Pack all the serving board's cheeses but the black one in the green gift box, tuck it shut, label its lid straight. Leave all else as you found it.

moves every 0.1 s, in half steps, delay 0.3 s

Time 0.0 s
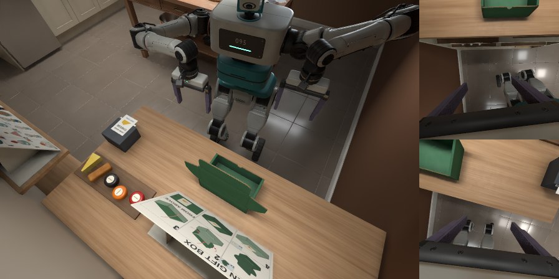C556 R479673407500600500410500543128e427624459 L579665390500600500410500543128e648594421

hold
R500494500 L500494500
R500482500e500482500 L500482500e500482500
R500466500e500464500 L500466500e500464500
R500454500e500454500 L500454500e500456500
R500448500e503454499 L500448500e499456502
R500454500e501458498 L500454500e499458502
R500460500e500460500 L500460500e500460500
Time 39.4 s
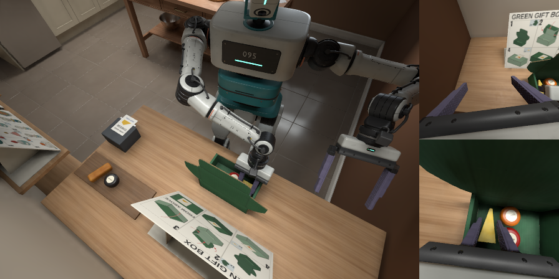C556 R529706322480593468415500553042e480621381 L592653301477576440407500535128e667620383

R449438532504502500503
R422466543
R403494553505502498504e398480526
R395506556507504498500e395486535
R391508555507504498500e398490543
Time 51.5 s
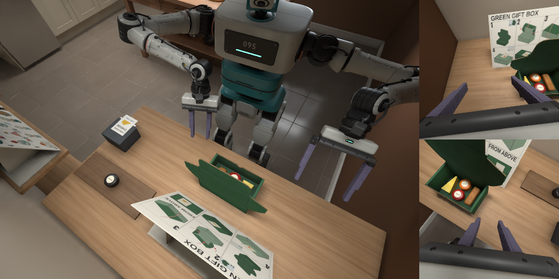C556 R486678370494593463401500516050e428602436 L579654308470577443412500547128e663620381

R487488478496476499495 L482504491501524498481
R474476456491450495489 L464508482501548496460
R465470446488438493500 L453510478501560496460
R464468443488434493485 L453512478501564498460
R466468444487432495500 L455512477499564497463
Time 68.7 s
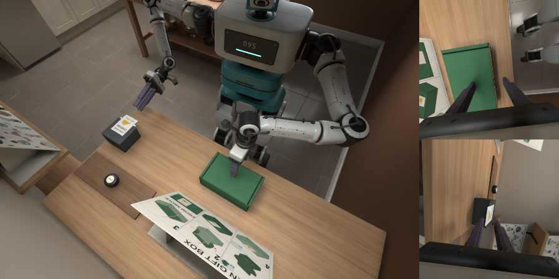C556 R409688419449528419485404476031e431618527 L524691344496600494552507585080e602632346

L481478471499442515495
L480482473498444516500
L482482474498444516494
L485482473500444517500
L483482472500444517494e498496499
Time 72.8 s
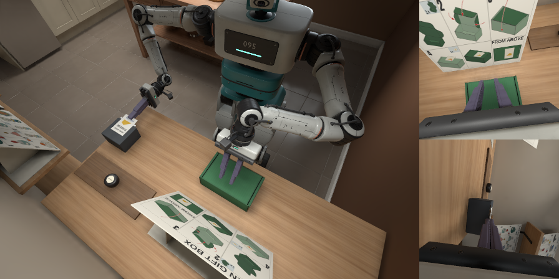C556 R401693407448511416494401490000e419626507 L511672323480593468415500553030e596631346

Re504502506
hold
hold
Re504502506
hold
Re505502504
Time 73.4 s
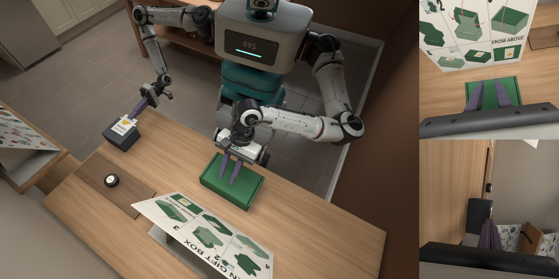C556 R401693407448511416494401490000e419627508 L511672323480593468415500553030e596631346

Re506502507
hold
Re504504506
hold
hold
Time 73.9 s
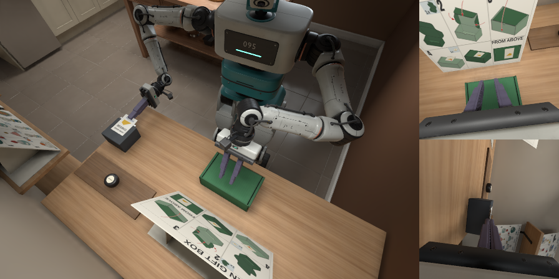C556 R401693407448511416494401490000e420628509 L511672323480593468415500553030e596631346

Re503500503
Re505504508
hold
Re505506508
R502494501
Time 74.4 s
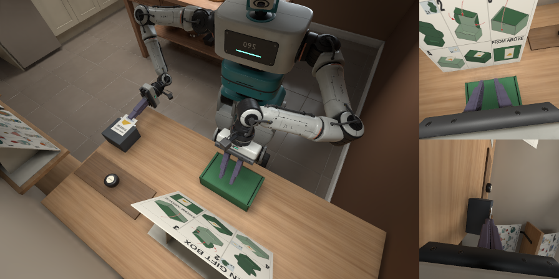C556 R401693407448511416494401490000e421629510 L511671323480593468415500553030e596631346

R504482506
R507468511503500499500
R511460517
R514454518503500497500
R519452518506500496500
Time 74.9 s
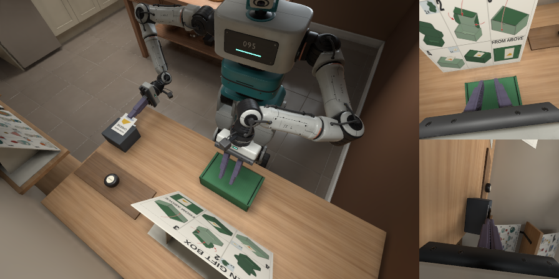C556 R402690408447513416493401489000e421624512 L511672323480593468415500553030e596631346

R536460496505500498500
R554472465505500498500
R566486439
R571498426503500499500
R571504420503500497500
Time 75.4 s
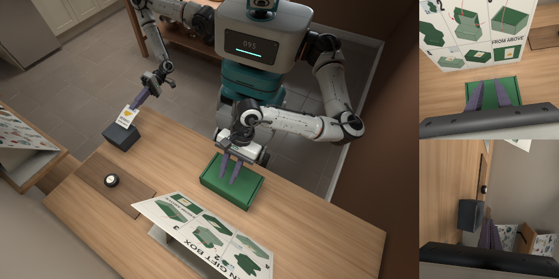C556 R410679408448518417490402484000e421614512 L511672323480593468415500553030e596631346

R572504418
R575502421503500499500
R578504425
R581504426503498499500
R586502432
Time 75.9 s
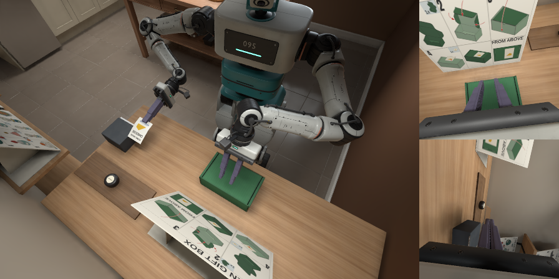C556 R429679386447522418488402482000e425650504 L511672323480593468415500553030e596631346

R590502438
R592502443e564572409
R595502448e568560412
R597502453e574550419
R601502459497500501500e579542427
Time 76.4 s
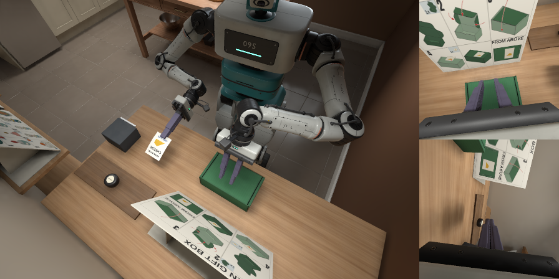C556 R453680368448523418488403481000e440678479 L511672323480593468415500553030e596631346

R602500462e581532432
R602500462497498501500e582524437
R600502461497498501500e582516441
R600502461e583510444
R602500462497500501500e584502446
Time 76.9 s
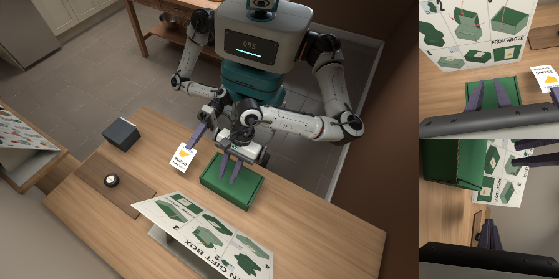C556 R480680356447521418489402482000e462688459 L511672323480593468415500553030e596631346

R601502464e585496451
R600502463497498501500e583492455
R598502462e576482452
R594500465e564470443
R565500475500498500500e543474461
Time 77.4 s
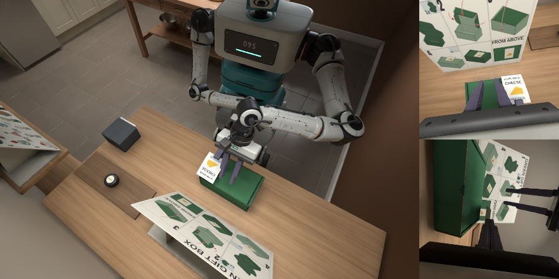C556 R508680345447518417490402485000e485688444 L511672323480593468415500553030e596631346

R525500490e516490487
hold
hold
hold
R500514500 L502518505
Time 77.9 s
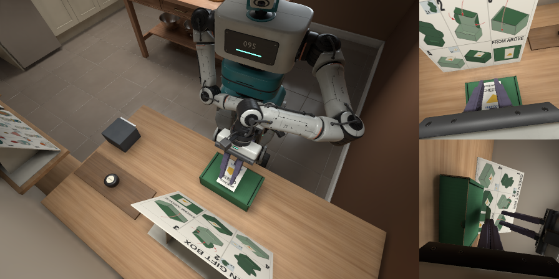C556 R521680340447517417491402485000e495684436 L511672323480593468415500553030e596631346

R501526503e492500499 L505536510
R501530503e493500497 L502544505
R499526502 L499544497
R501524503 L497540497
R503520503 L499538497
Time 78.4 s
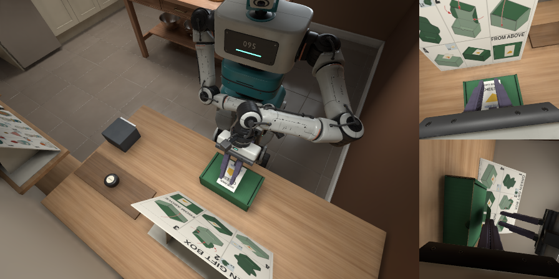C556 R521685340447517417491402485000e494684436 L512678324480593468415500553030e598634346

R503516503e498500499 L498536499
R502516505e495496496 L500534500
R501510503e497496497 L500528500
R500506500e499500497 L500526500
L500524500
